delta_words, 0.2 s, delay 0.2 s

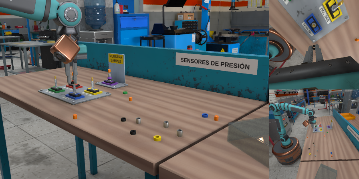R -227 206 960, 0 100 0, 94 0 34, 10. Camera 296, -1 25 97, 100 2 0

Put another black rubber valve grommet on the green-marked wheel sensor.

R left 60 up 12 away 95 ccw 2 close 1
